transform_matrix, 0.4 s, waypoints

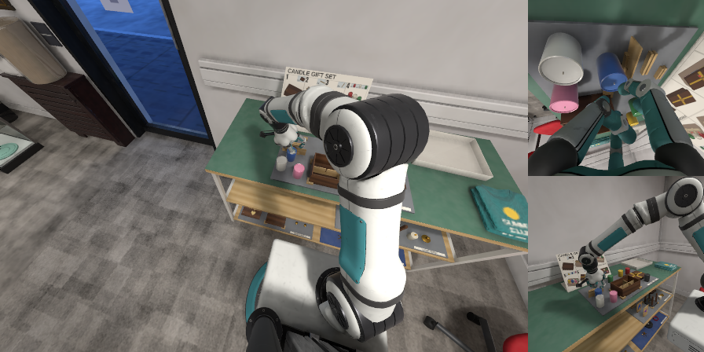R 588 235 102, 29 -35 -89, 57 -69 45, 51, tips 0 28 100, 18 -6 147, 21 30 147, -21 30 147, -18 -6 147. Base. Camera 11 208 697, 54 15 -83, 27 -96 0
matrix: 0.770 0.569 0.288 0.588 0.638 -0.687 -0.347 0.235 0.000 0.451 -0.893 0.102; gripper: 0.051; thumb: 0.000 0.028 0.100; index: 0.018 -0.006 0.147; middle: 0.021 0.030 0.147; ring: -0.021 0.030 0.147; little: -0.018 -0.006 0.147
base: 0.000 0.000 0.000

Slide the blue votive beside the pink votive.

matrix: 0.774 0.566 0.284 0.590 0.633 -0.691 -0.348 0.240 0.000 0.450 -0.893 0.100; gripper: 0.050; thumb: 0.000 0.027 0.099; middle: 0.021 0.030 0.146; ring: -0.022 0.030 0.146
base: 0.000 0.000 0.001
